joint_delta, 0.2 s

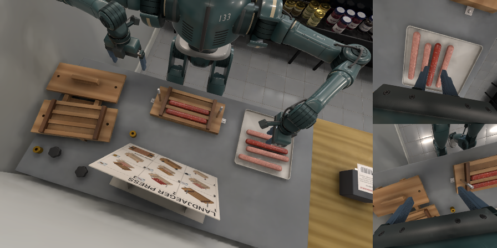R joints 127 74 -102 137 -66 98 -111, 283 -264 203, 0 1 -100, 9 100 1, 110. L joints 104 67 -103 105 -85 89 -57, 437 339 120, 1 0 -100, -100 8 -1, 30. Torso joints 375. Base. Camera 729 18 835, -36 -2 -93, -20 98 6

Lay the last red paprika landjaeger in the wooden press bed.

R500501500500500500499500 L463520487485472463466500
